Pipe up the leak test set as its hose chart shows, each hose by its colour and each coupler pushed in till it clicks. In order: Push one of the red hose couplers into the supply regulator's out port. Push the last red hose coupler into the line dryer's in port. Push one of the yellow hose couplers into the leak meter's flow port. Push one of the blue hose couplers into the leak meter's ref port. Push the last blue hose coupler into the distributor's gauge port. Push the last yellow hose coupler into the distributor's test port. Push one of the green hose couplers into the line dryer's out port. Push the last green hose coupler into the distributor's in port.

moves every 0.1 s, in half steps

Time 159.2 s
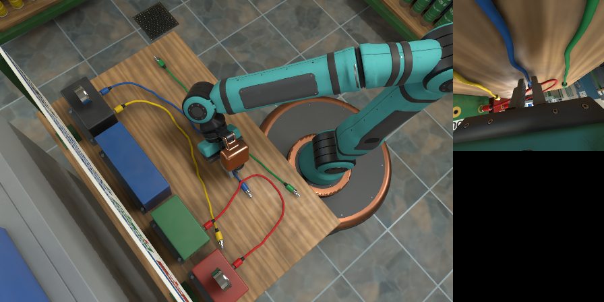C570 R525745318542571443580500559005

hold
hold
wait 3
R495498505498502500500
R483496510498506500500
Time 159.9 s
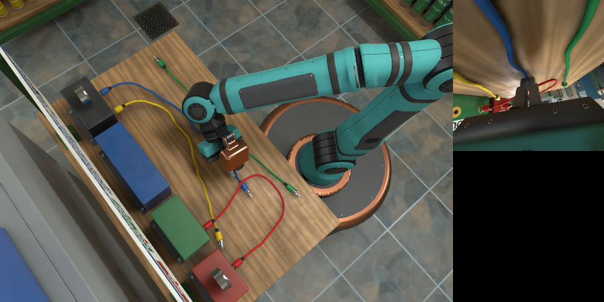C570 R524745318542570443581500559005

R464496519500514500500
R445494526500522500500
R434496531500528500500
R430498534500530502500
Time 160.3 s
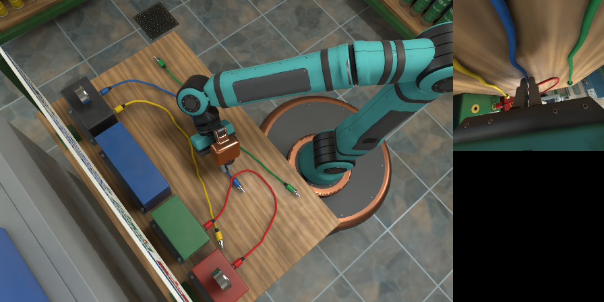C570 R519744320538570440585500553005

R439500529500526502500
R457500522500518502517
R476498513
hold
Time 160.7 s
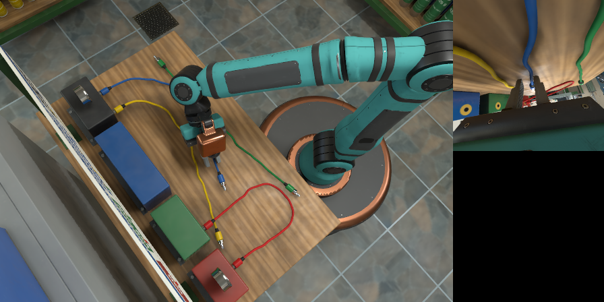C570 R509745325529570435591500541022

hold
R502496500500502500504
R505494493
R508488485500504500510
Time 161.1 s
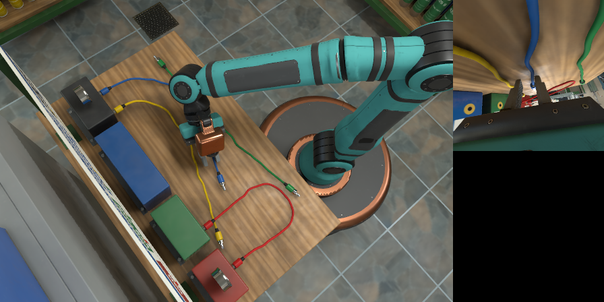C570 R508744325528570435592500540026

R515480474500506500500
R517474465500508500504
R517472465500508500500
R516476470
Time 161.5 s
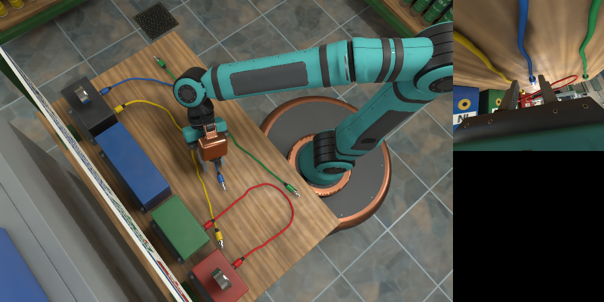C570 R510741320526570434593500537040

R509484481500504502500
R507492491
hold
hold
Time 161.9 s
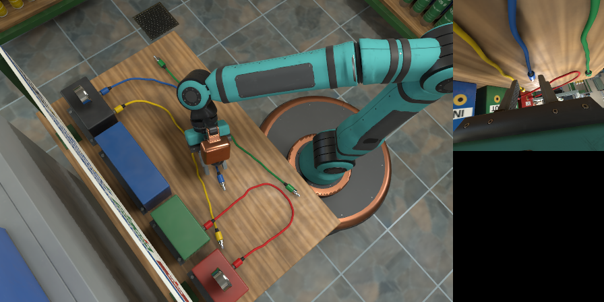C570 R511740318525571434594500535040

hold
R505502495
R511506488
R517516477502502500500
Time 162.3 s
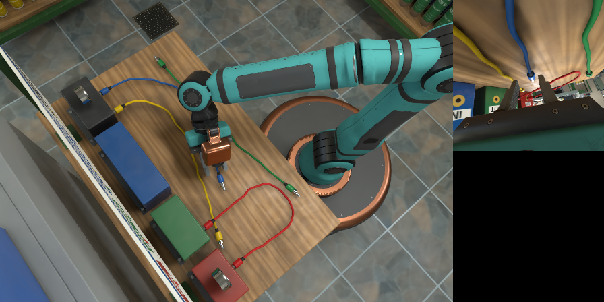C570 R512741317525571434594500535040

R522522471504502499500
R522522473504502501500
R519518477
R514510486502502502500
